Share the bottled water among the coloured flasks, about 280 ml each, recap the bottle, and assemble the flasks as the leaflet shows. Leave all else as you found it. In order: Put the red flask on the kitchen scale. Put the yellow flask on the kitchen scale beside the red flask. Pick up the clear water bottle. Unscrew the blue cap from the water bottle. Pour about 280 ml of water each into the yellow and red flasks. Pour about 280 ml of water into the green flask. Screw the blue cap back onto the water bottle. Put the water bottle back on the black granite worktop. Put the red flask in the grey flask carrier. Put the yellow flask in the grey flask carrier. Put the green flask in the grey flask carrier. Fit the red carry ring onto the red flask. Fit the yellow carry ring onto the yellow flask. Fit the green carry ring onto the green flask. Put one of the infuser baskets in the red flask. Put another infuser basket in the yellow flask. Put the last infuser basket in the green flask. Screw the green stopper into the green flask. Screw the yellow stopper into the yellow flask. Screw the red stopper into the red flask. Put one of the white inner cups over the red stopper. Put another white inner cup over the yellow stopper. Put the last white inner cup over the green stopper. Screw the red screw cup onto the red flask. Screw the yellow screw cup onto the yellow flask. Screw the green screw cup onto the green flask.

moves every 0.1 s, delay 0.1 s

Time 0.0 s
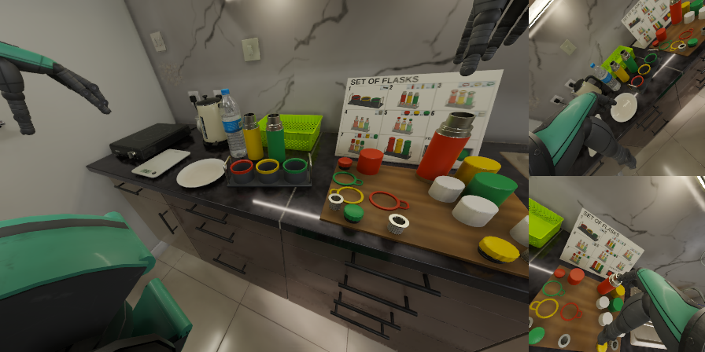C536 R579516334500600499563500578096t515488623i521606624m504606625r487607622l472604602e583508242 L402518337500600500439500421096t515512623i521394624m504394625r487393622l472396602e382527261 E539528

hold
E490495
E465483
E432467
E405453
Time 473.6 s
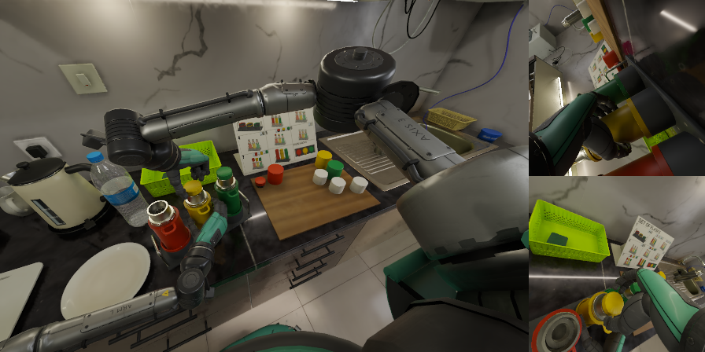C542 R454584333500600499502501600053t515512625i524580625m506581625r490540560l478541554e540522323 L455614332436517575424500436061t515492624i521417625m504416626r488415622l472417609e397578241 E477540

R500500500501445501500r500500504l500500503e548504504
R500500499501446501500r500500502l500500502
R501499499500448501500r500500502
R501498500499450501500
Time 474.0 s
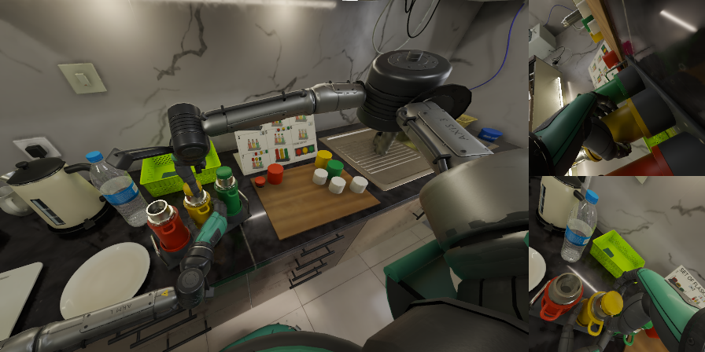C542 R454584332501600499430501571053t515512625i524580625m506581625r490540565l478540558e558525324 L455614332436517575424500436061t515493624i521417625m504416625r488416622l473417609e396578241 E477540

R501500501499453502500l501500501e518510500
R500499501500455502500
R499499501500456501500
R499499501500455501500e491531503
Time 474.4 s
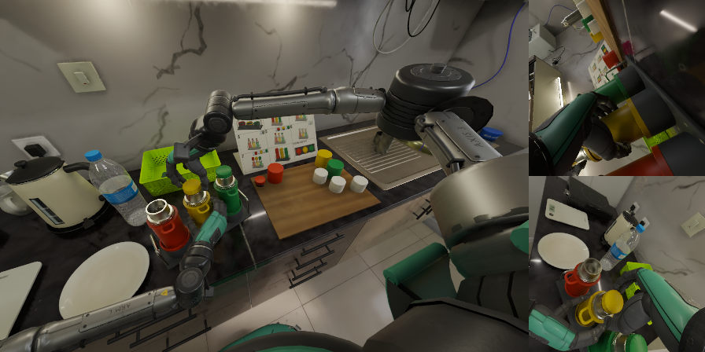C542 R455583333500600500401500511053t515513625i524580625m506581625r490540566l479539559e562530324 L455613331436517575424500436061t515493624i521417625m504416625r488416622l473417609e396578241 E477540

R500501500500454501500e480535503
R501501500500450501500
R500501500500447501500
R499499500500445501500
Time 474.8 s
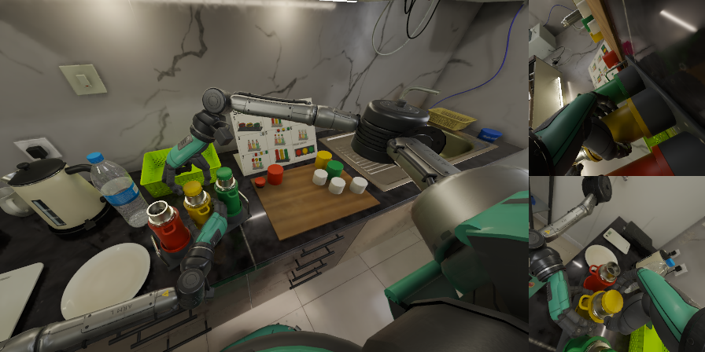C542 R454585333500600499417499444053t515513625i524580625m506581625r490540566l479539559e550542326 L455615332436517575424499435061t515493624i521417625m504416625r488416622l473417609e396578241 E477540

R499499500500450501500
R499499500500470500500
R500499500501489499500
hold
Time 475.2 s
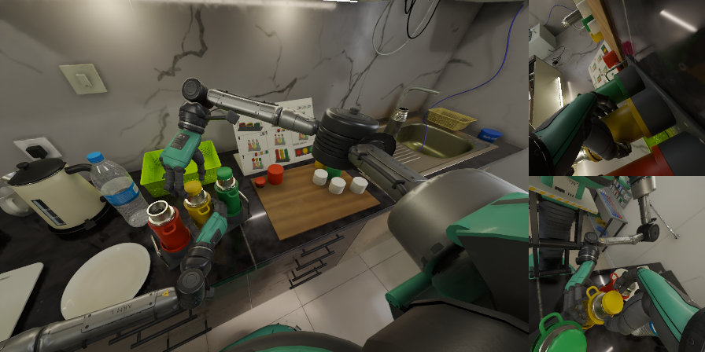C542 R454584333499600498460498408053t515513625i524580625m506581625r490540566l479539559e536543324 L455614332436517575424500436061t515493624i521417625m504416625r488416622l473417609e397578241 E477540

R501500500
Lt500469495i500517498m500510498l499503501
hold
Rt500503500i500497501m500497500
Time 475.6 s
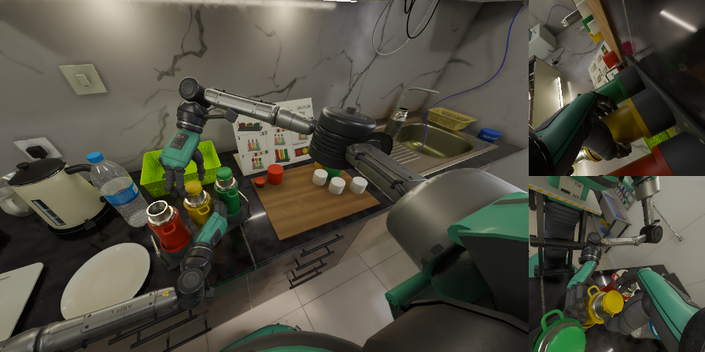C542 R454584333499600499461499408053t515513625i524580625m506581625r490540566l479539559e535543324 L455614332436517575424500436061t515493624i521417625m503416625r488416622l473417609e397578241 E477540

R500500499t500505500i500495501m500495500e502498500
R501501498e502497501 Ll500502500
Rt500505500i500494500m500495500
R500500500t500505500m500495500
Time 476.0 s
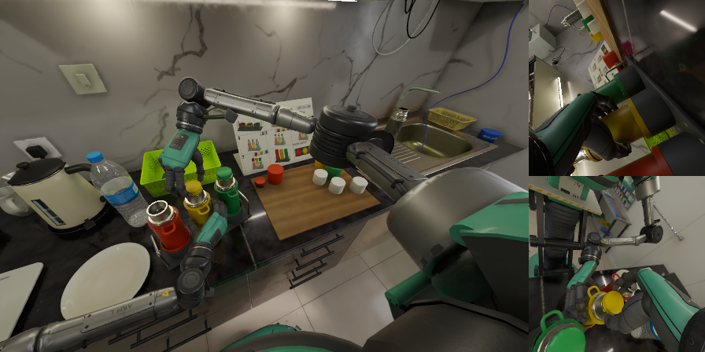C542 R454585333500600499461499408044t515517625i524576626m506576625r490540566l479539559e536542324 L455614332436517575424500436061t515493624i521417625m503416625r488416622l472417609e397578241 E477540

Rm501500500
R500500500t501506499i499495499m500497499
Rt502520495i498488497m500490497r500500498l500500498
R500500500500504500500t503532489i498482495m499483494r500500497
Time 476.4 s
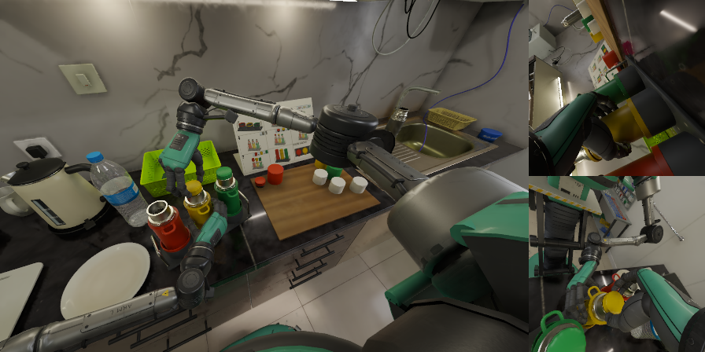C542 R454585333500600499461499408040t515520625i524573626m506575625r490540566l479539559e536542324 L455614332436517575424500436061t515493624i521417625m503416625r488416622l472417609e397578241 E477540

R500500500500522500500t503530490m499485495l501500497
R500500500500542499500t502528492i498483496r500500497
R501500500500553499500t502526493i498484496m500486496r500500497l501501498e552497503
R501500500500555500500t501523494i498486497m500488497l500500498
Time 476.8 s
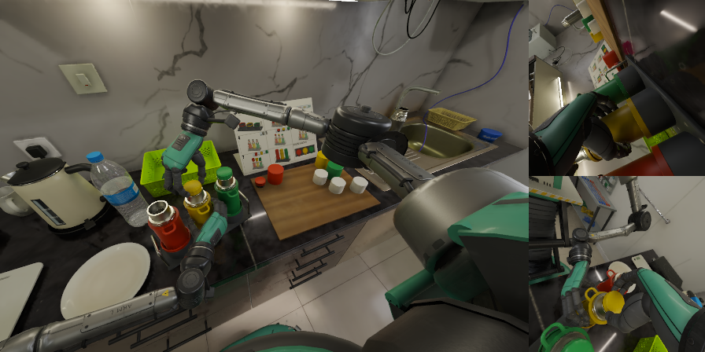C542 R454585333500600499427500431037t515521624i524572625m506574625r490540563l479539556e550542325 L455614332436517575424500436061t515493624i521417625m503416625r488416622l472417609e397578241 E477540

R500500499500552500500t501519496i498488498m500490498r500500497l500500498e540484498
R499500500500549500500t500515497i498491499m500493499l500500498
R499500500500547500500t500512498i498492499m500494499r500501497l500501498
R500500500500546500500t500510498i499493499m500495499r500501497l500501498
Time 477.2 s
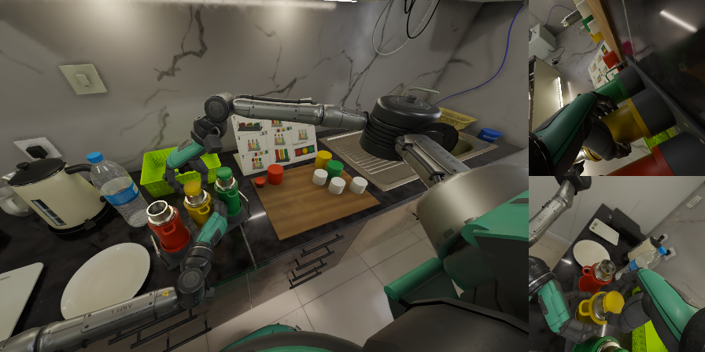C542 R454585333500600499400500499038t515520624i524572626m506574625r490540560l479540554e562535325 L455614332436517575424499436061t515493624i521417625m503416625r488416622l472417609e397578241 E477540

R501500500500547500500t500509499i499494499m500496499l500501498
R500500501500550499500r500501498l500501498
R499500501500552499500t499512498i499493499m500495499
R499501501500553499500m500494499r500501499
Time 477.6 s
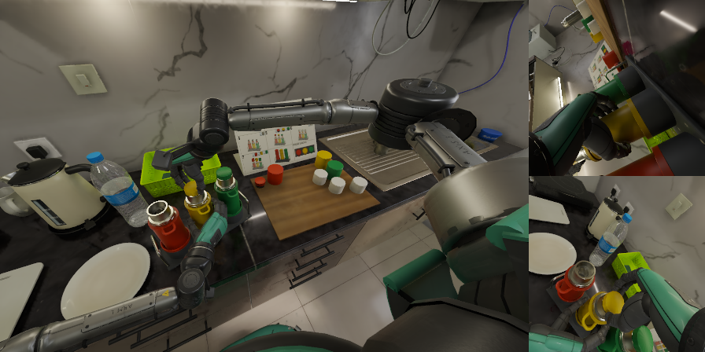C542 R454585333500600499423501564039t516519625i524572626m506574625r490541557l478541551e557531325 L455614332436517575424499436061t515493624i521417625m503416625r488415622l472417609e397578241 E477540

R500501501500554499500r500502499
R500500501500555499500m500495499
R500500500500555499500t499512498m500496499e450500494
R501501500500555499500t500511498i499495499e451495490
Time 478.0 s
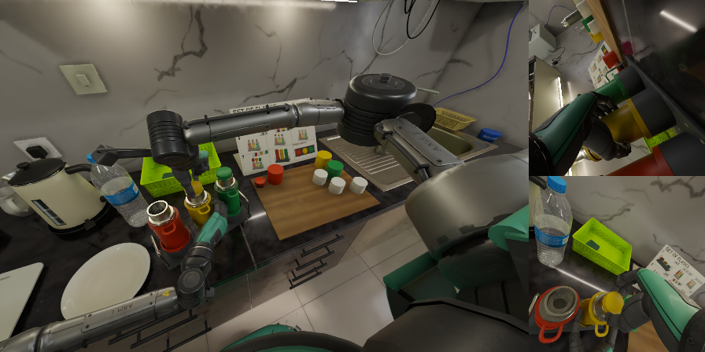C542 R454585333499600499493501600038t514519625i524572626m506573625r490543556l478542551e538531324 L455614332436517575424499436061t515493624i521417625m503416625r488415622l472417609e397578241 E477540

R501501500500548499500e459488488
R501500500500528499500t505510498
Rt509510499i499497499
R502500500499502500500t511511499
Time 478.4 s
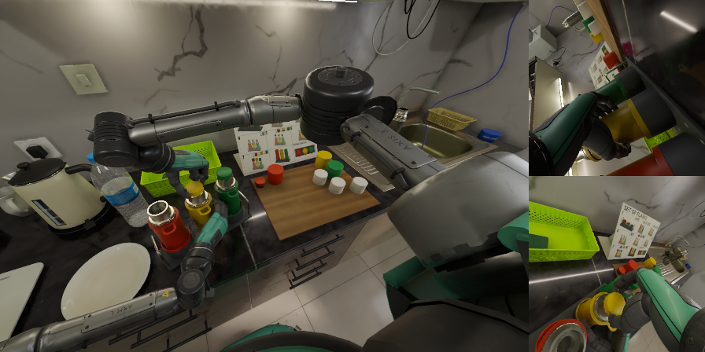C542 R454585333499600500545500589038t508519624i525570625m507574625r490543556l478542551e527528321 L455614332437517576423500436061t515493624i521417625m503416625r488415622l473417609e397578241 E477540

Rt512513498i498496499m499494498
Rt512516498i498494499m499492498
Rt511517497
Rt511517497i498493499
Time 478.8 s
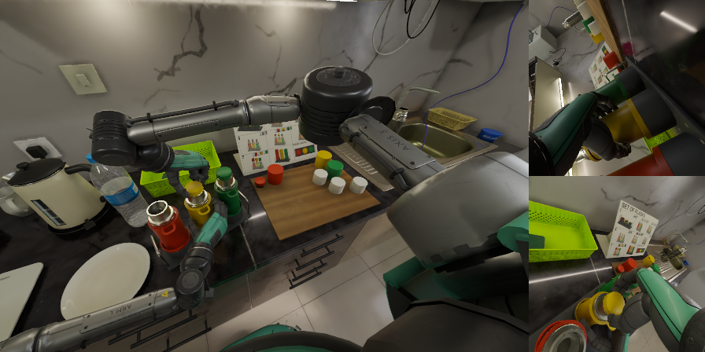C542 R454585333499600499545501589037t510520624i525571625m506574625r490543556l478542551e527528321 L455614332437517576423500436061t515493624i521417625m503416625r488415622l473417609e396578241 E477540

Rt512516497
Rt512515497
Rt512514498i498494499m499493499
Rt511513498m499494499 Lt502468495l501503501
